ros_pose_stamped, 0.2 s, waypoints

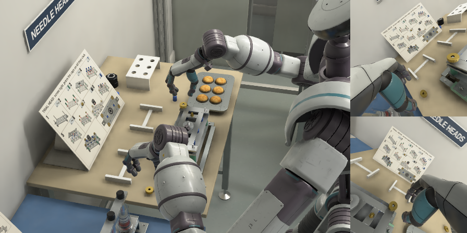R 594 -282 165, 1 -1 -100, 99 11 1, 39, tips 21 28 153, 33 87 155, 9 88 155. L 575 139 119, 0 1 -100, -99 14 1, 60, tips 22 -17 154, 33 -98 155, 9 -97 155. Base. Camera 41 1201 1349, 28 -72 -64, -94 -35 -3
right_pose: {position: {x: 0.5942, y: -0.2821, z: 0.1646}, orientation: {x: 0.667, y: 0.745, z: 0.002, w: 0.006}}
right_gripper: {position: 0.0389}
right_thumb: {thumb_x: 0.0213, thumb_y: 0.0282, thumb_z: 0.1531}
right_index: {index_x: 0.0334, index_y: 0.0875, index_z: 0.1545}
right_middle: {middle_x: 0.0085, middle_y: 0.0876, middle_z: 0.1545}
left_pose: {position: {x: 0.5754, y: 0.1387, z: 0.1194}, orientation: {x: -0.655, y: 0.756, z: 0.004, w: 0.000}}
left_gripper: {position: 0.0600}
left_thumb: {thumb_x: 0.0216, thumb_y: -0.0169, thumb_z: 0.1535}
left_index: {index_x: 0.0332, index_y: -0.0976, index_z: 0.1547}
left_middle: {middle_x: 0.0086, middle_y: -0.0970, middle_z: 0.1547}
base: {forward: 0.0000, left: 0.0000, turn_left: 0.000}

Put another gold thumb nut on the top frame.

right_pose: {position: {x: 0.6137, y: -0.3270, z: 0.1662}, orientation: {x: 0.702, y: 0.712, z: 0.001, w: 0.006}}
right_gripper: {position: 0.0386}
right_thumb: {thumb_x: 0.0213, thumb_y: 0.0279, thumb_z: 0.1532}
right_index: {index_x: 0.0334, index_y: 0.0881, index_z: 0.1545}
right_middle: {middle_x: 0.0085, middle_y: 0.0883, middle_z: 0.1543}
left_pose: {position: {x: 0.5750, y: 0.1276, z: 0.1063}, orientation: {x: -0.652, y: 0.758, z: 0.002, w: 0.001}}
left_gripper: {position: 0.0484}
left_thumb: {thumb_x: 0.0216, thumb_y: -0.0248, thumb_z: 0.1535}
left_index: {index_x: 0.0332, index_y: -0.0925, index_z: 0.1547}
left_middle: {middle_x: 0.0086, middle_y: -0.0919, middle_z: 0.1547}
base: {forward: 0.0000, left: -0.0002, turn_left: 0.000}
